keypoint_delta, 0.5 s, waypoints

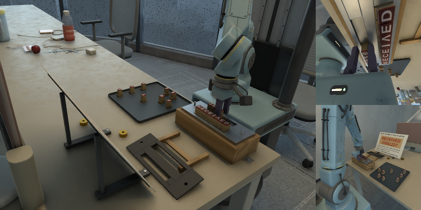R 200 381 650, 1 100 0, -81 1 -59, 23. Camera 1211, 2 49 87, 100 -5 0

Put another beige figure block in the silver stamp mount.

R457457526
